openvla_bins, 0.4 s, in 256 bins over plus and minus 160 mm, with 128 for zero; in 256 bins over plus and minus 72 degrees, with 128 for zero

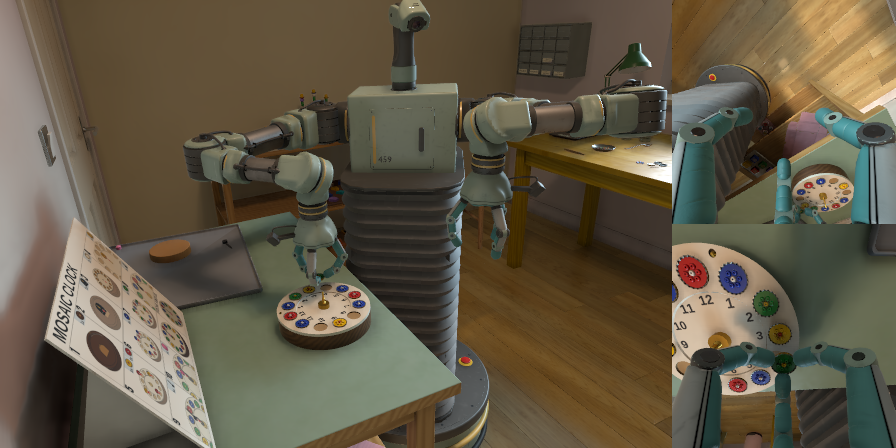R -37 119 1035, 6 92 40, 17 -40 90, 23, tips 0 -20 132, 18 9 132, -17 8 133. L 294 36 950, 6 92 39, 24 37 -90, 80, tips 0 48 147, 42 -24 147, -41 -24 146. Base. Camera 1368, -6 -92 -39

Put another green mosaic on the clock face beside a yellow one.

131 132 128 128 127 127 15 128 128 128 128 128 128 128 128 128 128 128 128 128 128 128 143 128 128 128 128 128 128 128 128 128 128 128 128
